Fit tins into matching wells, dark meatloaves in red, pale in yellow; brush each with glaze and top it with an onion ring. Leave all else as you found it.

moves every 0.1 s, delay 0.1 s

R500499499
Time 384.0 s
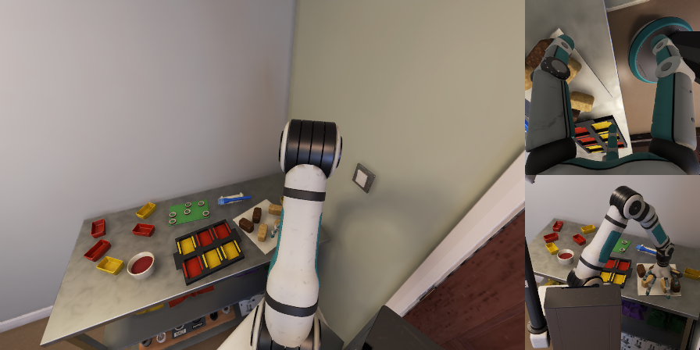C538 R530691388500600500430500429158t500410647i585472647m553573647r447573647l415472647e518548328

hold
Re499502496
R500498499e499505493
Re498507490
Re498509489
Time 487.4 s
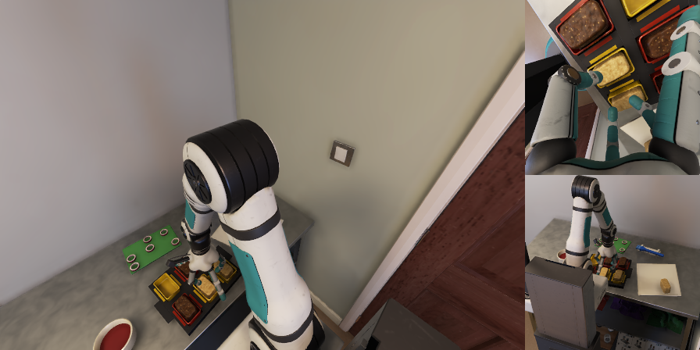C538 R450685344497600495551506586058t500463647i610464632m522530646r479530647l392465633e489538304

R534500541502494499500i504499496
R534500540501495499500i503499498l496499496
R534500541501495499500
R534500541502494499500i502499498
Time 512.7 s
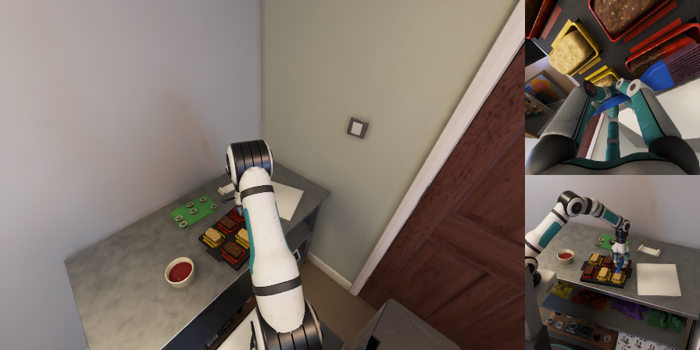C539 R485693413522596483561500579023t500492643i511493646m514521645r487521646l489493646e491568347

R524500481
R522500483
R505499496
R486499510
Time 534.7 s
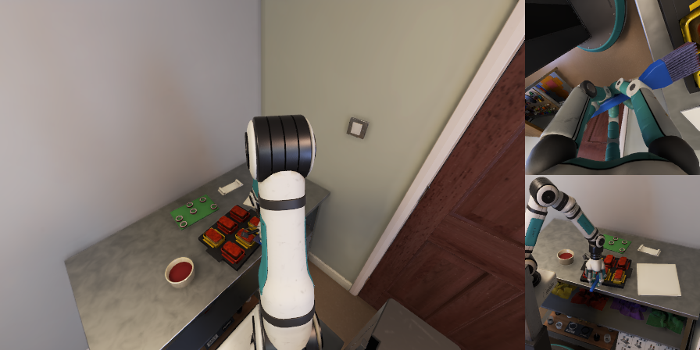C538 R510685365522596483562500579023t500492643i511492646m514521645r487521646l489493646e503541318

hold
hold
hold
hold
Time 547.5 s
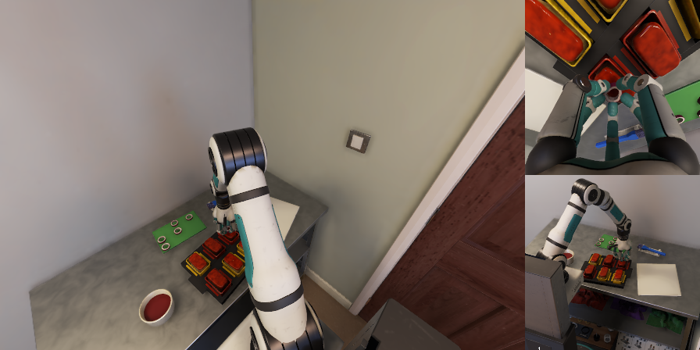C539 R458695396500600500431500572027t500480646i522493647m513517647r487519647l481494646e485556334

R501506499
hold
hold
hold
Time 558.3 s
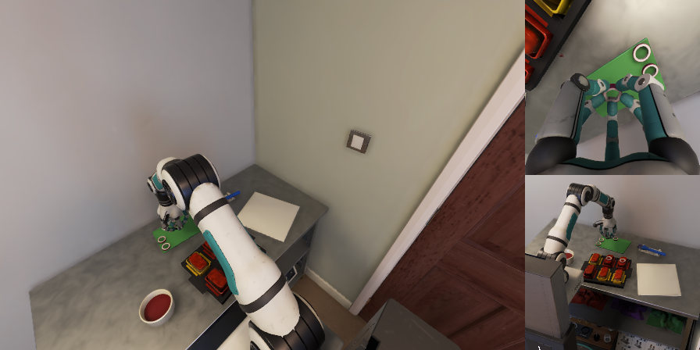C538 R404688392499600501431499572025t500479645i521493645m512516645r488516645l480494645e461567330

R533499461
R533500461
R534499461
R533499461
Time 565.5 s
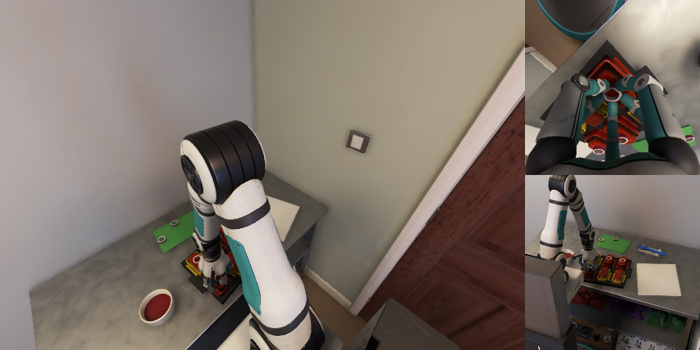C538 R455697342500600500431500572026t500479646i520493645m512517645r488517645l480493645e483542309

hold
Rt500501499
R501500500t500500499i499500500m500499500r500499500l500500499
R501501500t500496501i504499501m503503501r498503501l496499501
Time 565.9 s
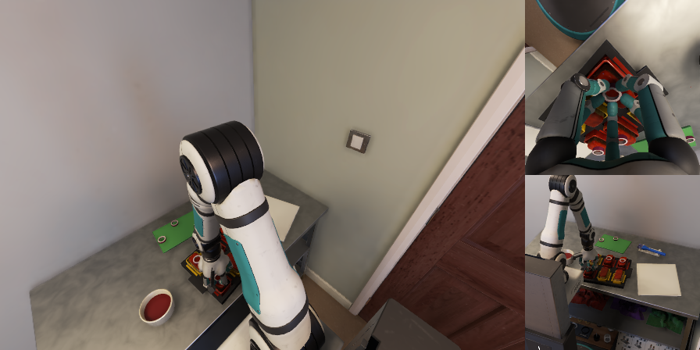C538 R455697342500600500431500572026t500479645i520493645m512517645r488517645l480493645e482542310

Rt500492501i507498501m505506501r495507501l493498501
Rt500492501i508498501m505507501r495507501l493498501
R501497500t500492501i506498501l493498501
R501493500l496499501
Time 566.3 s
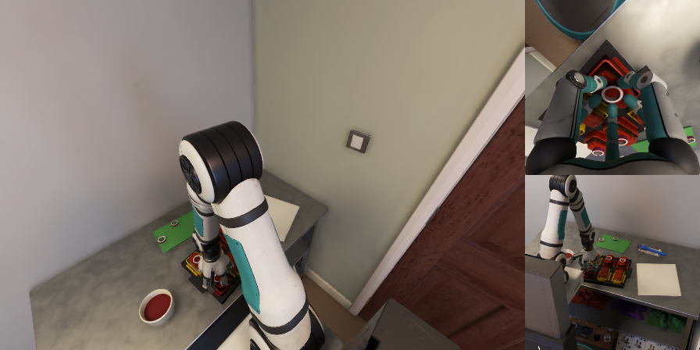C538 R455697342500600500431500572042t500471646i527491646m517523646r483523646l473491646e483542309

R497485503t500499500l499499500
R490477507
R476479515
R463487524t500501500
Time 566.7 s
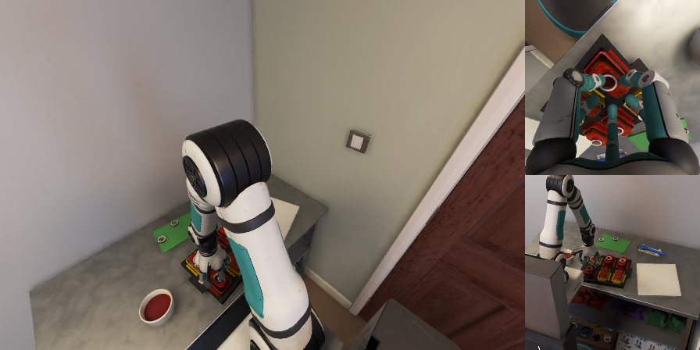C538 R449689346500600500431500572045t500469647i529491647m518524646r482524646l472490646e484540306

R455495530
R454499531
R454500531
R454499530
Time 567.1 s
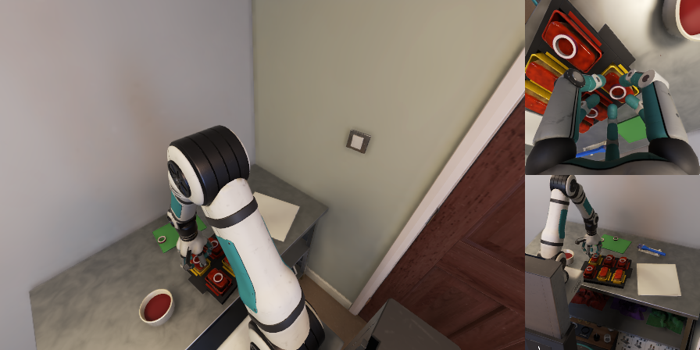C538 R429688359500600499431501572044t500470647i529491647m518524646r482524646l472490646e474547313

R454499530
R454499530501499501500
R455499531
R455499531
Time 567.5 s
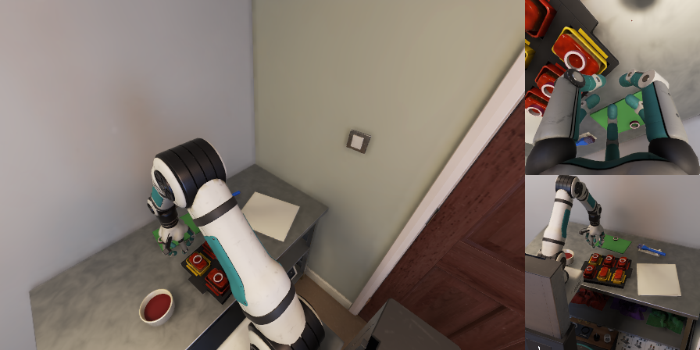C538 R408688372500600500430500572044t500470647i529491647m518524646r482524646l472490646e464557321

R454499530
R454499530
R455503530
R457510529
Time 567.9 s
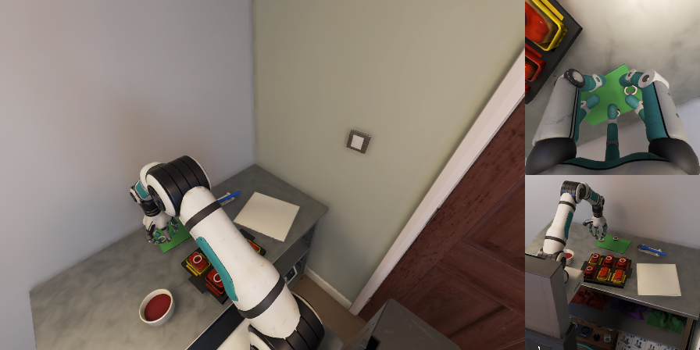C538 R388688385501600500430501572044t500470647i529491647m518524646r482524646l472490646e453573328

R469518521
R484524511
R495518504
R500508501
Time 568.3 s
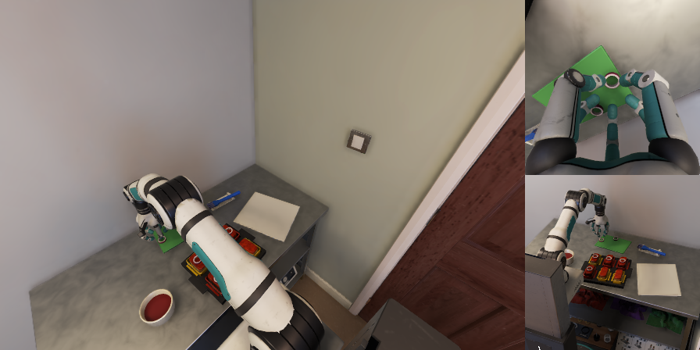C539 R379697391500600500430501572044t500470647i529491647m518524646r482524646l472490646e447587332

hold
hold
hold
R501502500
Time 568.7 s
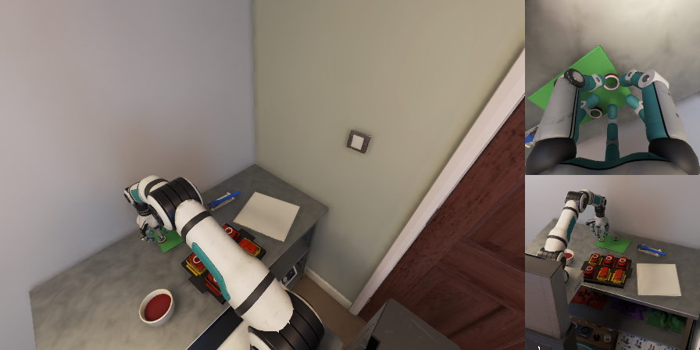C538 R379698391500600500430500572044t500470647i529491647m518524646r482524646l472490646e447587332

R502512501500501500500
R503520502
R503523502
R502519501t500502500i497501500m499498500r501498500l502501500
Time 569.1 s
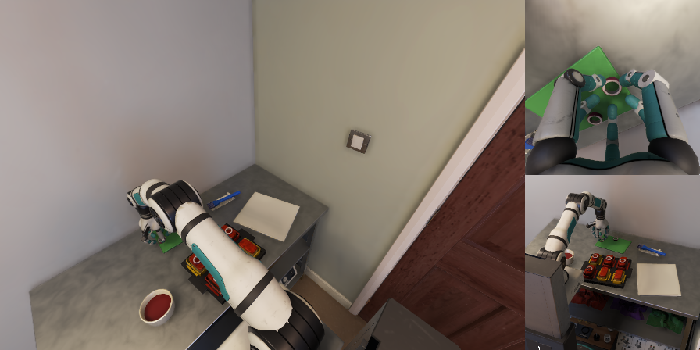C539 R379706392500600500431500572044t500470647i529491647m518524646r482524646l472490646e446592334

R502512500t500505500i495502500m497496500r503496500l504502500
R502505500
Rt500505500i495502500m497496500r503496500l504502500
Rt500505500i496501500m497496500r503496500l504501500
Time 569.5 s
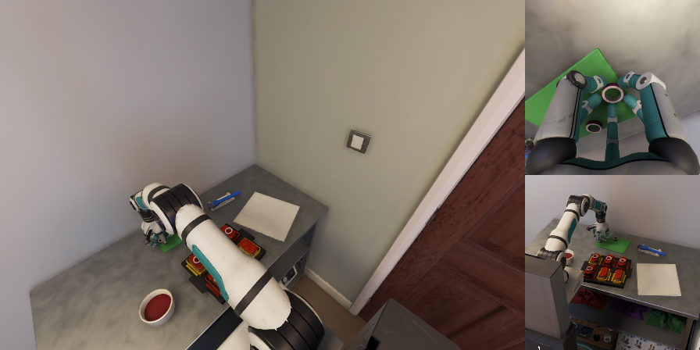C538 R379708392500600500431500572036t500473647i525493647m515521646r485521647l475492646e445594334

Rt500504498i494501497m497496498r503496498l504501498
Rt500505498i493501497m497496498r503496498l505501498
R501500501t500505498i493502497
R502489501
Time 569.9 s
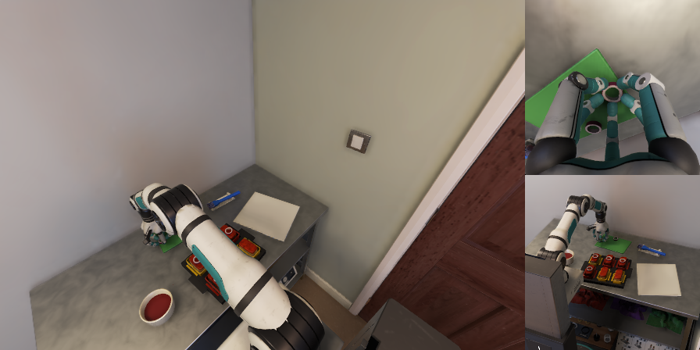C538 R379709392500600499431501572028t500477646i523492646m513517645r487517645l480493645e445594334

R503475501
R505460498
R511454495
R526463491
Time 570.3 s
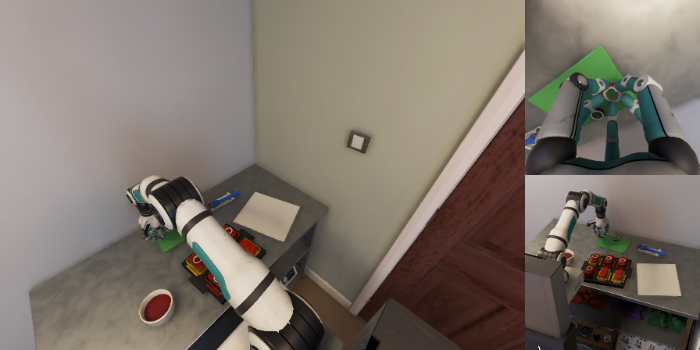C539 R381694391500600500431500572027t500478646i519494645m512517645r488517645l480493645e449583331

R540477486
R548490483
R550496482
R550499482
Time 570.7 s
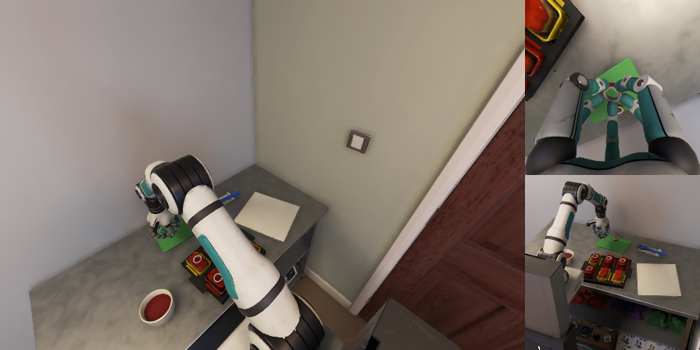C538 R400688384499600500431499572027t500478646i519494645m512517645r488517645l480493645e459565327

R551499482
R551500482
R550499482
R550499482
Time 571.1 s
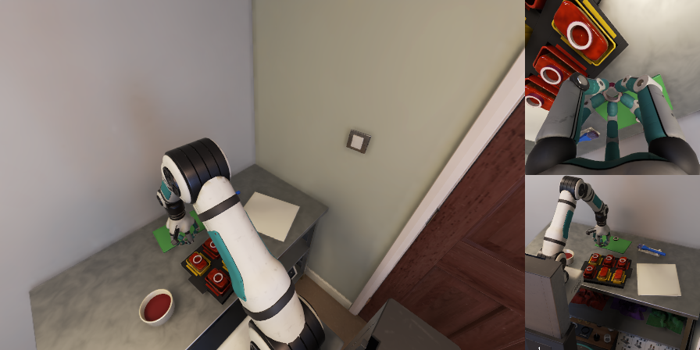C538 R422688377499600500431499572027t500478646i519494645m512517645r488517645l480493645e470554322

R550499482
R550499482
R550499482
R550500482
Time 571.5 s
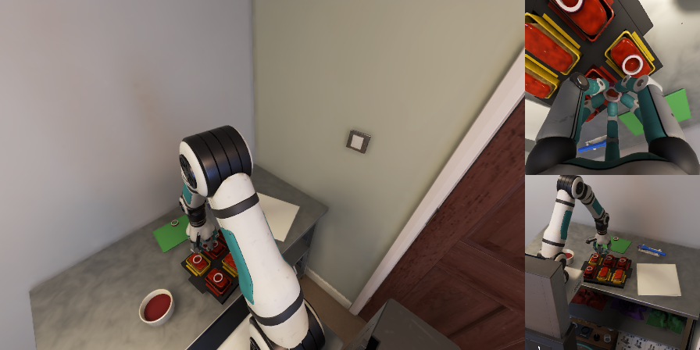C538 R443688369499600500431499572027t500478646i519494645m512517645r488517645l480493645e481546317

R549500483
R546500483
R541503485
R530512489
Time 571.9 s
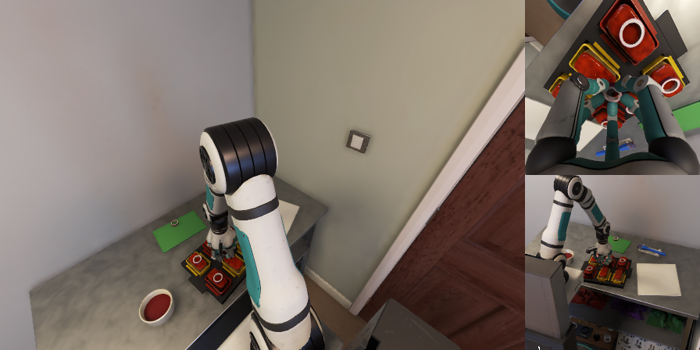C538 R463689362499600500431499572027t500478646i519494645m512517645r488517645l480493645e490541313

R519519493
R509518497
R503512499
R501506499
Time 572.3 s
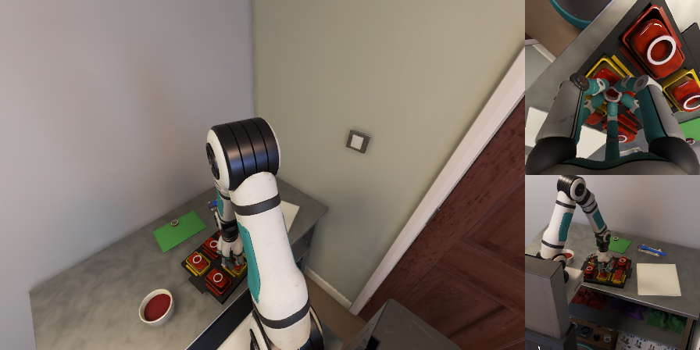C538 R468696360500600500431500572027t500478646i519494645m512517645r488517645l480493645e489543317

hold
hold
hold
R501500500t500499500i501499500m501501500r499501500l499500500
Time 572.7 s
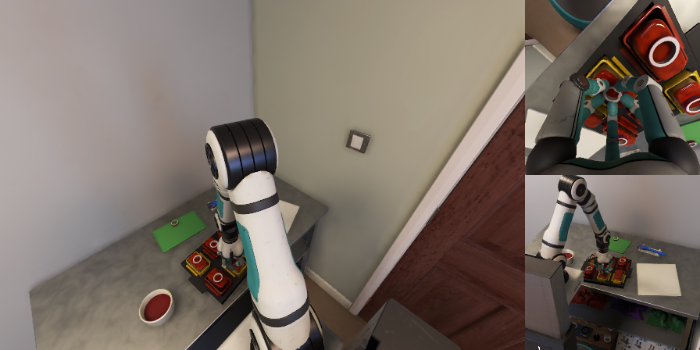C538 R468697360500600500431500572027t500478646i519494645m512517645r488517645l480493645e489544318

R501501500t500495501i506498501m504505501r497505501l494498501
Rt500493501i509497502m505507502r495507502l492497502
R501499500t500492501i508497501r496506501l493498501
R501496499t500493501m504505501r496506501
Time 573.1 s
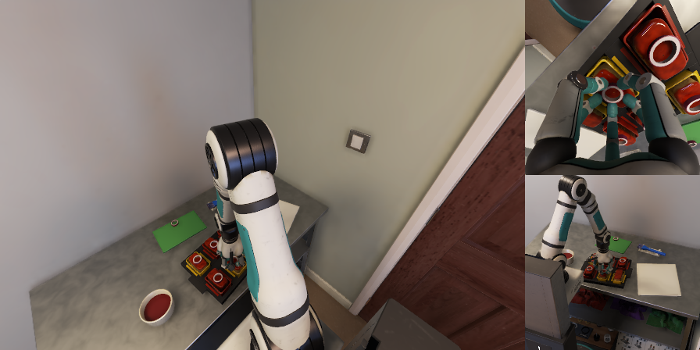C538 R468697360500600500431500572039t500472646i526492647m516522646r484522646l474491646e489544318

R499491500
R494482504t500499500m501502500r499501500
R486477510t500501500m499500500
R473482519m499499500
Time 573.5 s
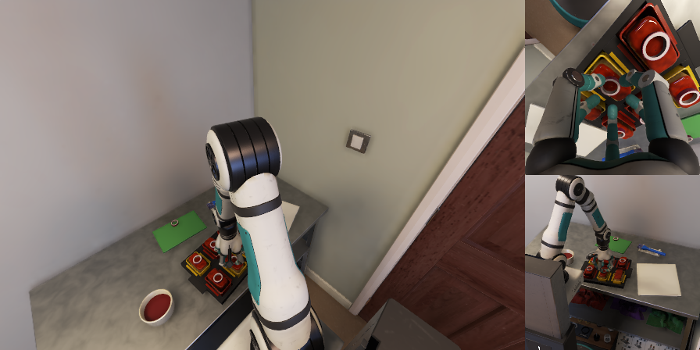C538 R465690362500600500431500572046t500469647i529491647m518525647r482525647l472491646e490542314

R461490527
R456496531
R456499531
R456500530
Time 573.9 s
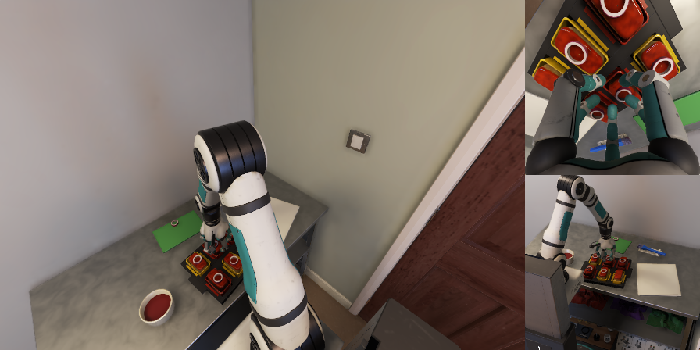C538 R446688375500600500431500572045t500470647i529491647m517524647r482525647l472491646e482547320

R456499530
R456499530
R456499530
R457499530
